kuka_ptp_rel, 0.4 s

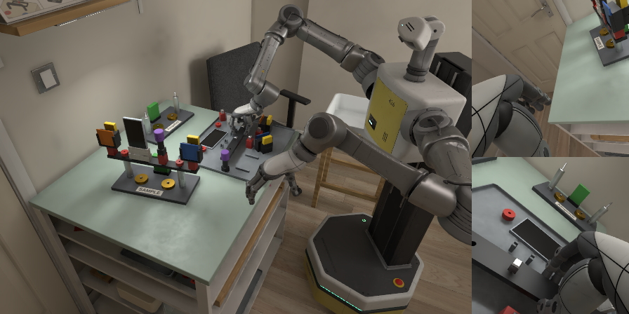R joints 107 59 -116 108 -115 63 -71, 616 -240 51, 0 0 -100, 87 -49 0, 27, tips 15 30 134, 26 73 135, 8 74 135, -11 45 62. L joints 66 86 -48 127 72 -76 60, 604 340 232, 0 0 -100, -100 0 0, 104, tips 9 10 133, 25 -112 135, 6 -113 135, -11 -113 131. Torso joints 626. Base. Camera 785 998 872, -9 -79 -61, -99 12 0

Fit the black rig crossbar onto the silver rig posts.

R: PTP_REL {A1 1.74, A2 3.47, A3 -0.35, A4 0.74, A5 1.60, A6 -0.02, A7 -3.16}
R: GRIP(12.9)
R: SET_middle({middle_x 0.0, middle_y 0.0, middle_z -1.0})
R: SET_ring({ring_x 0.0, ring_y 0.8, ring_z -0.9})
L: PTP_REL {A1 0.02, A2 0.03, A3 0.02, A4 0.09, A5 0.00, A6 -0.04, A7 0.06}
